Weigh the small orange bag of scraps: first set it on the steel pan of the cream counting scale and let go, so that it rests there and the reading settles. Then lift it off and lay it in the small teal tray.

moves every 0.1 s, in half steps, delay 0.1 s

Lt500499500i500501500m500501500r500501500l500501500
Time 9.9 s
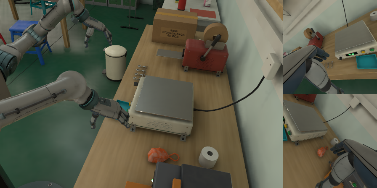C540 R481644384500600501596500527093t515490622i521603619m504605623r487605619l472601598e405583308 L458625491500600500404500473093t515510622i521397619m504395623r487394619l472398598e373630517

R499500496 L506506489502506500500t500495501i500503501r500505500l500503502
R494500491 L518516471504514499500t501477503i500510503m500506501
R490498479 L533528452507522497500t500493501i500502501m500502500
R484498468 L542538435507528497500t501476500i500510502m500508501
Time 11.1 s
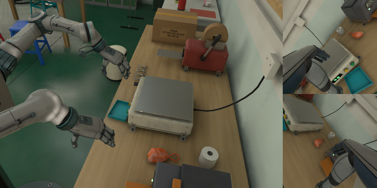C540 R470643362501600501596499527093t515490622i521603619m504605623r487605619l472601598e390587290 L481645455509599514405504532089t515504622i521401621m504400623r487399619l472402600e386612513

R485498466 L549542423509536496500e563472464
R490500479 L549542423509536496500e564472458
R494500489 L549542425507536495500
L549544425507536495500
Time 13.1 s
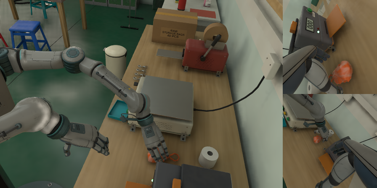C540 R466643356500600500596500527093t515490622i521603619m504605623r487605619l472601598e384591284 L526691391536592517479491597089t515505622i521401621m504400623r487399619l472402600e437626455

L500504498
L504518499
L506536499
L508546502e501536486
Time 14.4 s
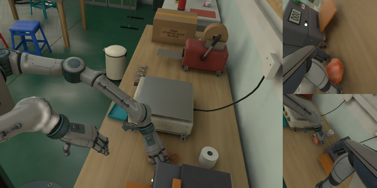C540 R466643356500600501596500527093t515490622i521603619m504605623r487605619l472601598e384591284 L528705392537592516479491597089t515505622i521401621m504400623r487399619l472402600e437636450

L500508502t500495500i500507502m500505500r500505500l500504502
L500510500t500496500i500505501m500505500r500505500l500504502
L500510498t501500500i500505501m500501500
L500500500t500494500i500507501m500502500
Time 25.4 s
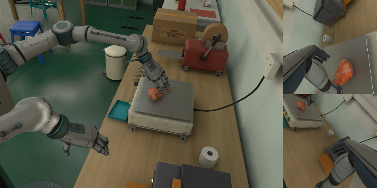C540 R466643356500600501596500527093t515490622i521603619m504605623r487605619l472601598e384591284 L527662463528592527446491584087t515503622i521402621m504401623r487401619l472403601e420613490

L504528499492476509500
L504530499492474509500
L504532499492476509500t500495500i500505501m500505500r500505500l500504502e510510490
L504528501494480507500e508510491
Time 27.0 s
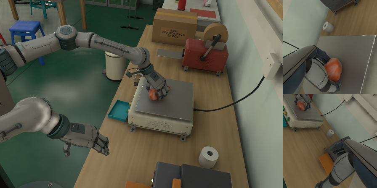C540 R466643356500600501596500527093t515490622i521603619m504605623r487605619l472601598e384591284 L529676463511596525425492566057t516491622i521420623m504419623r488419620l472414605e424617487

Lm500505500r500505500l500505501
Lt500497500i500502500m500501500r500504500l500508501
Lt501489499i500506500m500501499l500506501
Lt501482499i500509500m500503499
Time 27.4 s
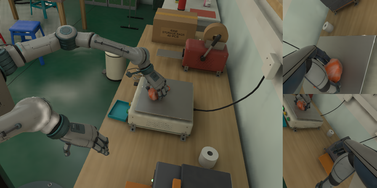C540 R466643356500600501596500527093t515490622i521603619m504605623r487605619l472601598e384591284 L529676463511596525425492566057t515493622i521420623m504423623r488425620l472421607e424617487

Lt501483498i500510500m500506499
Lt500483497i500515498m500510498r500504499l500503500
Ll500504500
L500498500
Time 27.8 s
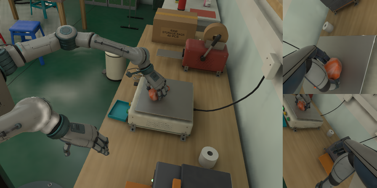C540 R466643356500600501596500527093t515490622i521603619m504605623r487605619l472601598e384591284 L529676463511596525425492566050t516486622i521421623m504423623r488426620l472424607e424617487

L496486501500502500500
L492472500500504500500
L485468501500514500500
L481474502500526498500
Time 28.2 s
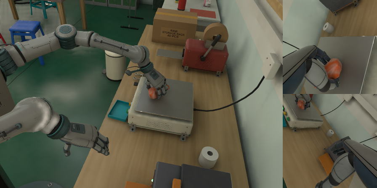C540 R467643356500600501596500527093t515490622i521603619m504605623r487605619l472601598e384591284 L528674463511596525426492566045t516485622i521424623m504425622r488428619l472428607e423615488

L478476506500532498500
L474478505500536498500t499484497i500514499m500509499r500502500l500503500
L471482504500536498500
L469486504500536498500
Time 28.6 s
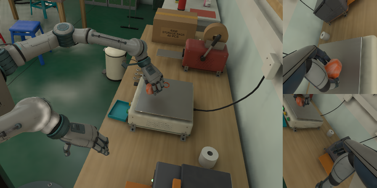C540 R466643356500600501596500527093t515490622i521603619m504605623r487605619l472601598e384591284 L523668464518596522443492582043t516484622i521426623m504427622r488429619l472429607e419615492

L469488504500536500500
L468490507500536500500
L466496507500536498500
L464498505500538498500
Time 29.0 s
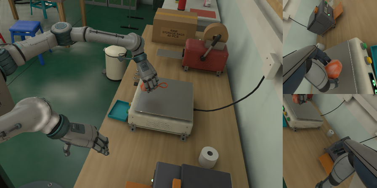C540 R466643356500600501596500527093t515490622i521603619m504605623r487605619l472601598e384591284 L517665464525595516467493594041t515484622i521428623m504429623r488430619l473431607e416617496

L464498507500538500500
L466498507500536500500e492516510
L466502507500536500500e492512509
L466504505500536498500e492510509
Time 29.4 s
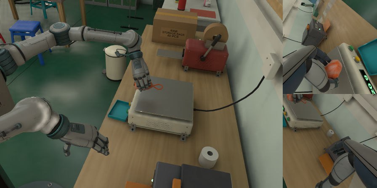C540 R466643355500600501596500527093t515490622i521603619m504605623r487605619l472601598e384591284 L509665465531595509494493600040t514484622i521428623m504429623r488430619l473431607e413619499

L466504505500536498500t501483497i499510498e494508507
L466506505502536500500
L466508505502536500500
L468510505500538498500
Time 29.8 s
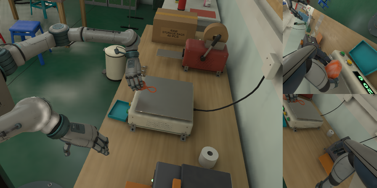C540 R466643356500600501596500527093t515490622i521603619m504605623r487605619l472601598e384591284 L502666466533594501521492597040t514483622i521428623m504429623r488430619l473431607e411620501

L468512505500538498500
L468512505500536500500
L468514505500536500500
L471516504500536498500
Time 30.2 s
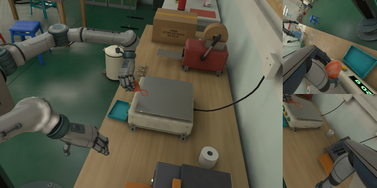C540 R466643356500600501596500527093t515490622i521603619m504605623r487605619l472601598e384591284 L495668467534594491547491588039t515483622i521428623m504429623r488431619l473431607e410621502

L472518504502536498500
L474518505502536498500
L475520503500536500500
L475524503500536500500
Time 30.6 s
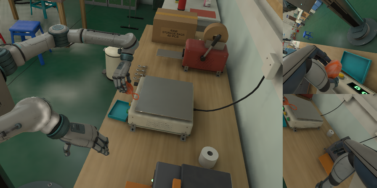C540 R466643356500600501596500527093t515490622i521603619m504605623r487605619l472601598e384591284 L489672468532593483569489571039t515483622i521428623m504429623r488431619l473431607e410622502

L477526503500538498500
L481528502502536498500
L484528501502536498500
L487530501500536498500
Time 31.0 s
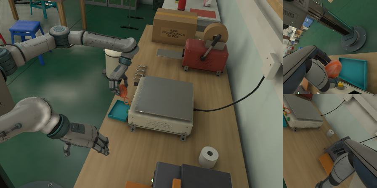C540 R466643356500600501596500527093t515490622i521603619m504605623r487605619l472601598e384591284 L483677468527593475586488549039t515483622i521428623m504429623r488431619l473431607e411624501

L490532500500536498500
L494534499500534498500e515516489
L498544498500524498500e517524485
L503554497502512500500
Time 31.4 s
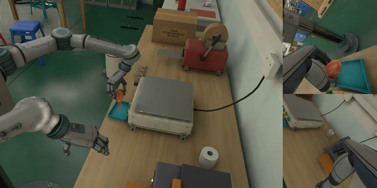C540 R466643356500600500596500527093t515490622i521603619m504605623r487605619l472601598e384591284 L481684468521593469596486524039t515483622i521428623m504429623r488431619l473431607e414626499

L507550495502506500500
L511540496
L507522497
L502506498
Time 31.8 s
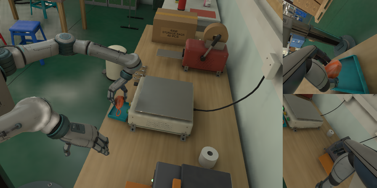C540 R466643356500600500596500527093t515490622i521603619m504605623r487605619l472601598e384591284 L482695467519593468597487518039t515483622i521428623m504429623r488431619l473431607e417630496

hold
hold
hold
L502504500
